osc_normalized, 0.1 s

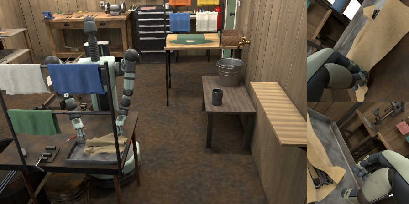R 598 -53 812, 23 9 -97, 91 33 25, 35, tips 12 16 104, 18 63 105, 3 63 105, -10 63 102. L 508 152 759, 10 -4 -99, -93 35 -11, 0, tips 15 -40 104, 18 -46 106, 5 -36 104, -10 -38 102. Base. Camera 1912 309 1724, -88 4 -47, 7 100 -4

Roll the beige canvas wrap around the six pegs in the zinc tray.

[0.058, 0.025, -0.018, -0.019, 0.062, -0.049, 0.04, 0.000, 0.000, 0.000, 0.000, 0.009, 0.000, 0.000, 0.010, 0.000, 0.000, 0.009, 0.000, 0.000, 0.000, 0.000, 0.000, 0.000, 0.000, 1.00, 0.000, 0.000, 0.000, 0.000, 0.000, 0.000, 0.000, 0.000, 0.000, 0.000, 0.000, 0.000, 0.000, 0.000, 0.000]
